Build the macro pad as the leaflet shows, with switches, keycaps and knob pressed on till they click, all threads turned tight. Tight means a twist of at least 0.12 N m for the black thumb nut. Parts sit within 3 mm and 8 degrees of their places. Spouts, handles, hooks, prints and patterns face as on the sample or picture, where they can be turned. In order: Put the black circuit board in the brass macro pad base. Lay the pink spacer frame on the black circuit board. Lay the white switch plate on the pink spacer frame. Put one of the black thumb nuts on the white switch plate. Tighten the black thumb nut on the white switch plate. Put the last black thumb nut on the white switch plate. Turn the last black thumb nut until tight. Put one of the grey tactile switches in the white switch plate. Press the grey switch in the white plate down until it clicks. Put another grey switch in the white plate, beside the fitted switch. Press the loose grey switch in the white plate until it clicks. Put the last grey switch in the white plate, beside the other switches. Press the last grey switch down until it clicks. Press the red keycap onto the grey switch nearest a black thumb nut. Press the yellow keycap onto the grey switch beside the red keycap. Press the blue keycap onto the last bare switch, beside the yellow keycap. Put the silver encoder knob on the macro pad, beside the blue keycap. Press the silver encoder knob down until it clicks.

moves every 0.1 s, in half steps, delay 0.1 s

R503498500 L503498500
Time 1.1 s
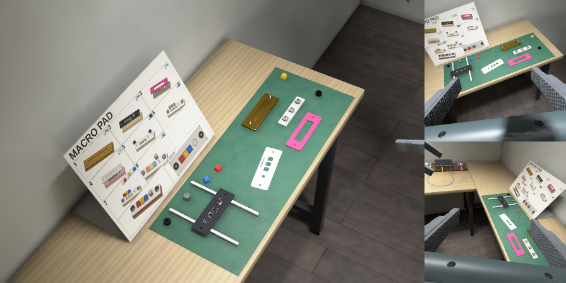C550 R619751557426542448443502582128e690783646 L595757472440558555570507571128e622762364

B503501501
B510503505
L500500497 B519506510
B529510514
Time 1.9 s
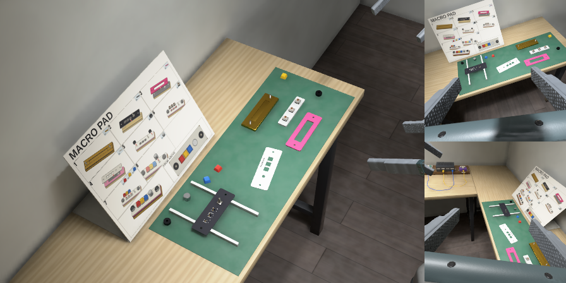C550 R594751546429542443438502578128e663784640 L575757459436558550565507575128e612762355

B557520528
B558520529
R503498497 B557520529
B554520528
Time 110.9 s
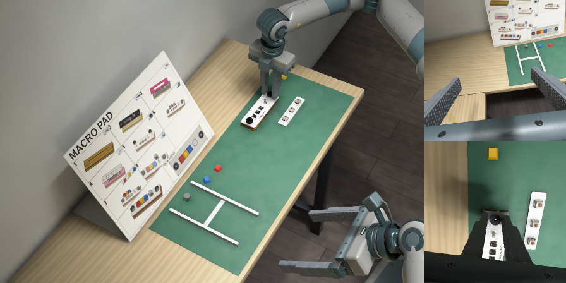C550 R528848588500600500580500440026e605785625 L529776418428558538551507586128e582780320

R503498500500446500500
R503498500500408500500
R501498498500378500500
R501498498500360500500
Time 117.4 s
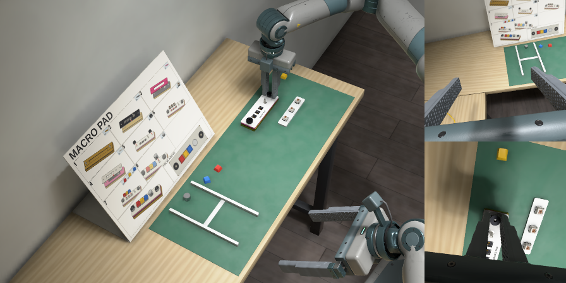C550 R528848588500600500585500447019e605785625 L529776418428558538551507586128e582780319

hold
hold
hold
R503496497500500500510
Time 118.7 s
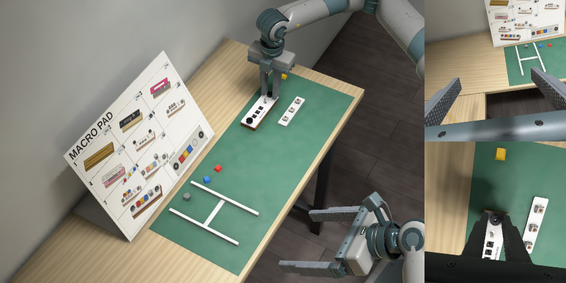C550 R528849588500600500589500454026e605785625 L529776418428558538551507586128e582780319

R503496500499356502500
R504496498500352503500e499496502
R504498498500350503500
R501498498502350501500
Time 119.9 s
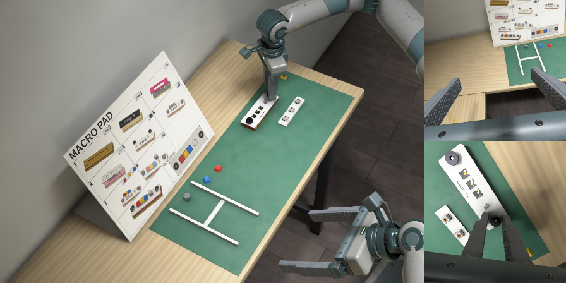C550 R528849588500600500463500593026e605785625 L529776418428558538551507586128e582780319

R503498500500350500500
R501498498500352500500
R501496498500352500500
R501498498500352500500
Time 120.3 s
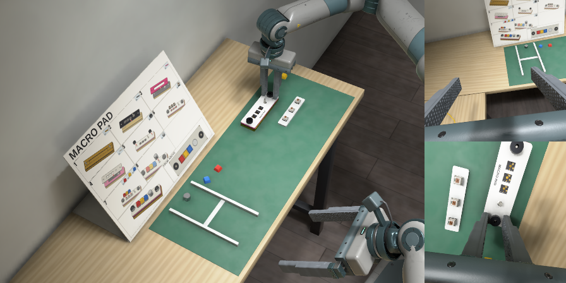C550 R529849588500600500406500535026e605785625 L529776418428558538551507586128e582780319

R501498498500350500500e497498500
R501498498500350500500
R501496498502352501500
R503498500502366501500
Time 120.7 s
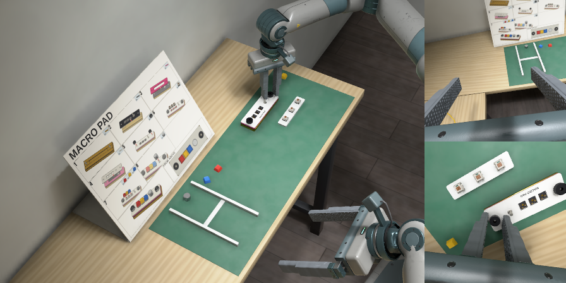C550 R528849588500600500411500454026e605785625 L529776418428558538551507586128e582780319

R503498500500386500500
R503498500500424500500
hold
hold
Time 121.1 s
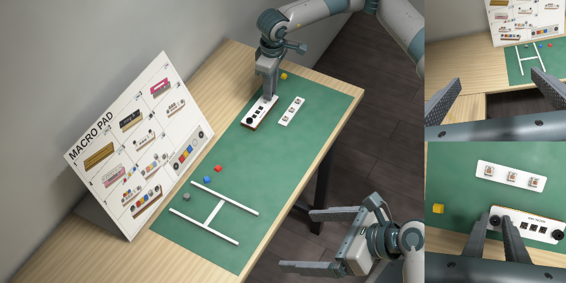C550 R529849588500600500458500409026e605785625 L529776418428558538551507586128e582780319

R501496498500496500474
hold
hold
hold
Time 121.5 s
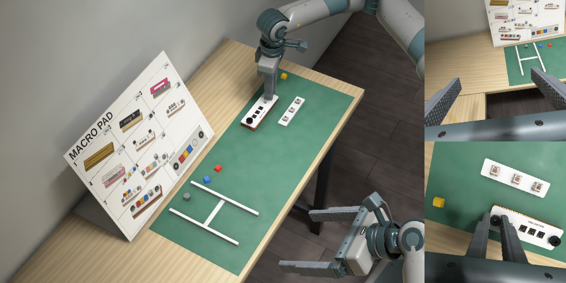C550 R529849588500600500465500406019e605785625 L529776418428558538551507586128e582780319

R501498498500504500500
R501498498500522500500
R501498498500546500500
R501498498500578500500
R501498498500606500500e496494499 Le502502501
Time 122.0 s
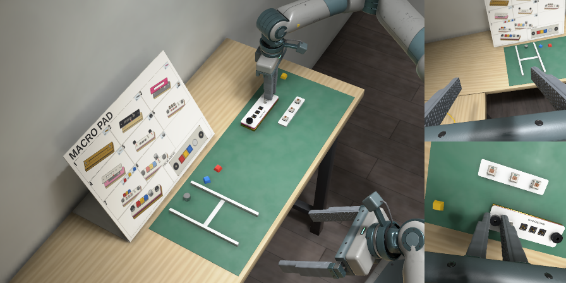C550 R529849588500600500456500410019e605785625 L529776418428558538551507586128e582780319

R501498498500624500500 Le493510505
R501498498500632500500
R501498498500636500500
R501498498500636500500
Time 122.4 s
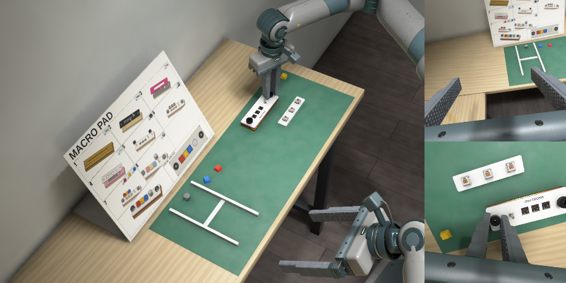C550 R529849588500600500411500454019e605785625 L529776418428558538551507586128e582781320

R501498498500636500500
R501498498500636500500
R501496498500636500500
R501496498500636500500e494498501
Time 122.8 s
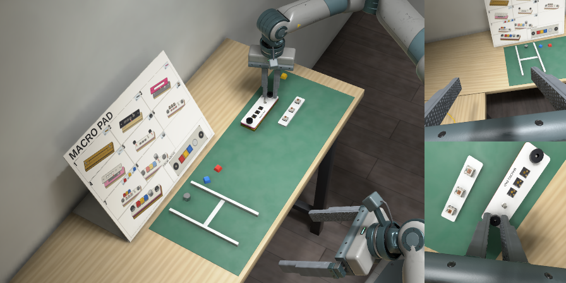C550 R529849588500600500404500527019e605785625 L529776418428558538551507586128e582781320

R501496498500638500500
R503496497500638500500
R503496497500638500500
R501496498499636502500
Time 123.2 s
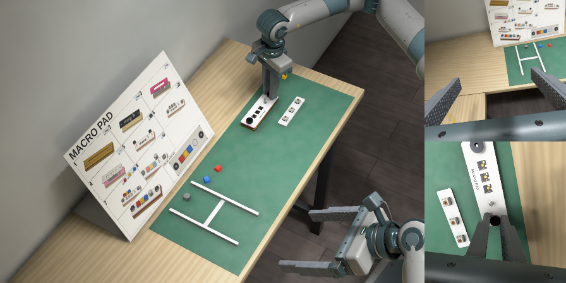C550 R529849588500600500450500586019e605785625 L529776418428558538551507586128e582781320

R501496498499636502500e497496500
R501496498499636502500
R501496498499636502500
R501496498499636502500
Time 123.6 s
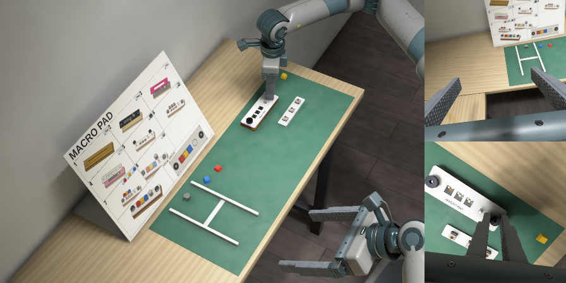C550 R529849588500600500523500597019e605785625 L529776418428558538551507586128e582780320

R501496498499638502500
R501496498500634500500
R503496497500616500500
R503496497500592500500
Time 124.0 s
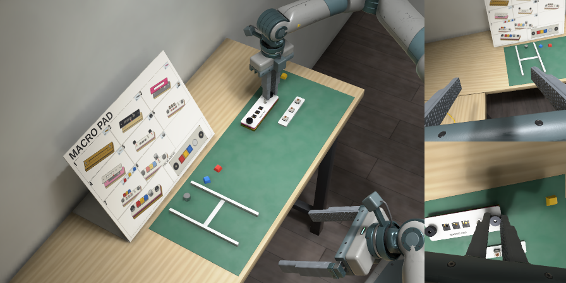C550 R528849588500600500584500555019e605785625 L529776418428558538551507586128e582780320

R503496497500560500500
hold
hold
hold
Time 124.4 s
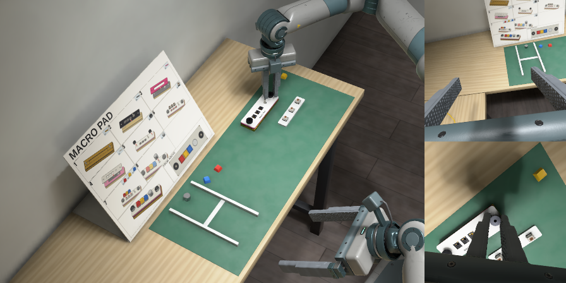C550 R529849588500600500598500518019e605786625 L529776418428558538551507586128e582780320

hold
hold
R500496500500502500510
hold
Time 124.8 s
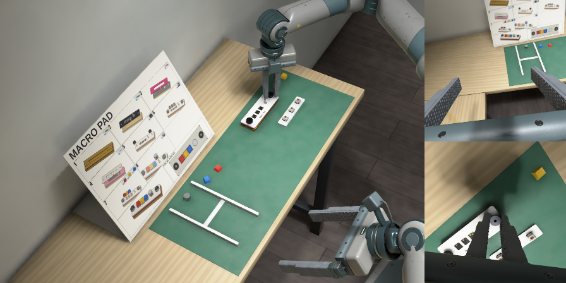C550 R529849588500600500599500516021e605786625 L529776418428558538551507586128e582780320

R501498498
hold
R503492500
R503480500
R504466498503488503500
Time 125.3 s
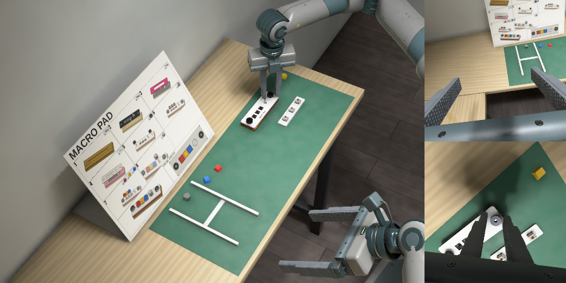C550 R528848588500600500599500516029e605786625 L529776418428558538551507586128e582780320

R508456496510468503500e496484499 Le502502501
R512458492519442508497
R516466490527418511500
R516478487532402518500
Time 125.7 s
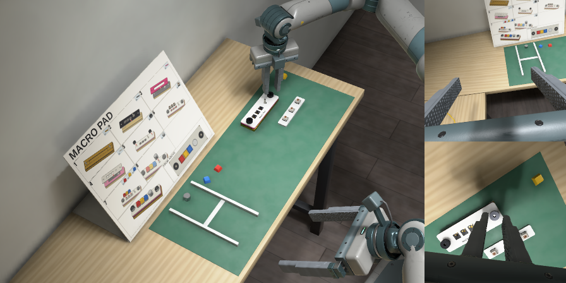C550 R529842588497600506594501535026e605784625 L529776418428558538551507586128e582780320

R515488484531390522500
R515494481529386528500
R513496477524384535500
R514496473518382538500
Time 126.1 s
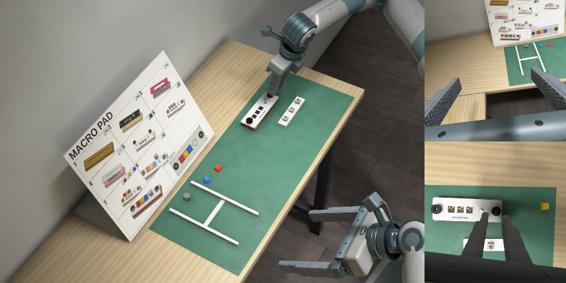C550 R532841585477596515557501582026e612784627 L529776418428558538551507586128e582780320

R515496466511382540500e640502521
R516494464504386539500e644502513
R516494464498396537500e633504507
R516494467495406535500e617504499
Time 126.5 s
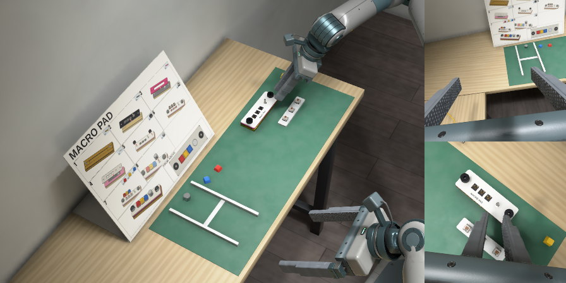C550 R534841580452588497495501600026e633784630 L529776418428558538551507586128e582781320

R518494468490414531500e593504496
R518494471487420528500e568506496
R520494472484422526500e545508495
R519492474484426523500e523512498
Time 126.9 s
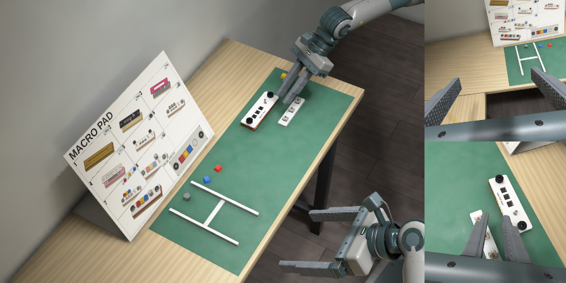C550 R537840575447579468449501586026e649784630 L529776418428558538551507586128e582781320

R520492475482428522500e503514500
R518492478485440519500e487516500
R515492481487454513500
hold
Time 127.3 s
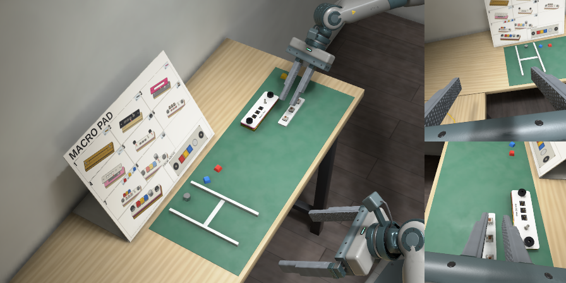C550 R539840572456569443421500561026e652786630 L529776418428558538551507586128e582781320

R506496492497486503500
hold
hold
hold
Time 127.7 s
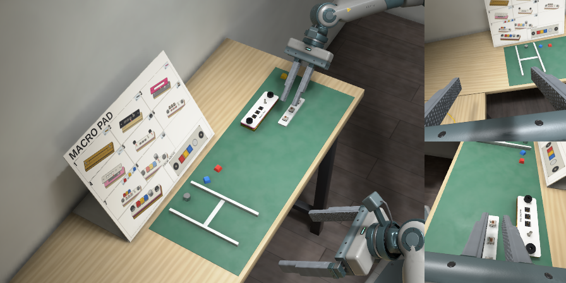C550 R540839570460567438416500554026e651787630 L529776418428558538551507586128e582781320

hold
hold
hold
R504498498
R504500498
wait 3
